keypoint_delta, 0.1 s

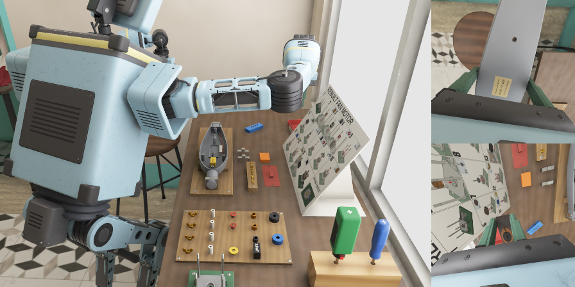R 292 521 1215, -1 100 -2, -100 -1 2, 29. L -246 590 1614, 0 100 0, 97 0 -23, 100. Base. Camera 716, 0 49 87, 100 0 0

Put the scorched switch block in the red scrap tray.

R500500499471499501528499500 L501499499489501503508500498 B512501540
